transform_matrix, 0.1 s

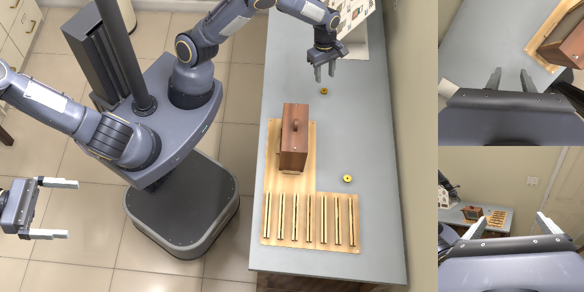R 229 -433 1313, 78 59 -21, 62 -77 16, 110. L 408 446 968, 23 -12 -97, -46 -89 0, 42. Base. Camera 731 -474 2169, -33 36 -87, 80 60 -6
right matrix: 0.069 0.619 0.783 0.229 0.253 -0.770 0.586 -0.433 0.965 0.157 -0.210 1.313; gripper: 0.110
left matrix: 0.860 -0.456 0.228 0.408 -0.439 -0.890 -0.121 0.446 0.258 0.004 -0.966 0.968; gripper: 0.042
base: 0.000 0.000 0.000

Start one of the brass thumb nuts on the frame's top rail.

right matrix: 0.069 0.619 0.783 0.229 0.253 -0.770 0.586 -0.432 0.965 0.158 -0.209 1.313
left matrix: 0.928 -0.352 0.122 0.403 -0.349 -0.936 -0.042 0.475 0.129 -0.004 -0.992 0.937
